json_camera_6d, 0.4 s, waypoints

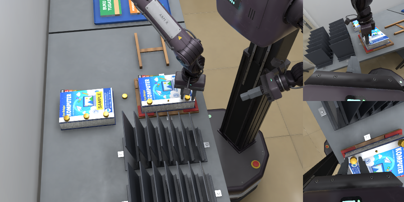R 142 -18 1449, 0 57 82, -99 -12 8, 30. L 331 -15 1318, -86 36 36, 12 -55 83, 0. Base. Camera 1252, 0 -58 -82
{"right": {"position": [0.142, -0.018, 1.449], "rotation": [-0.145, 0.809, -0.569, -0.989, -0.121, 0.080], "gripper": 0.030}, "left": {"position": [0.331, -0.015, 1.318], "rotation": [-0.496, -0.753, -0.432, 0.116, -0.551, 0.827], "gripper": 0.000}, "base": [0.000, 0.000, 0.000]}

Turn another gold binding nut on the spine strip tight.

{"right": {"position": [0.142, -0.018, 1.449], "rotation": [0.638, 0.631, -0.443, -0.770, 0.517, -0.373], "gripper": 0.030}, "left": {"position": [0.332, -0.015, 1.318], "rotation": [-0.496, -0.753, -0.433, 0.116, -0.551, 0.826], "gripper": 0.000}, "base": [0.000, 0.000, 0.000]}
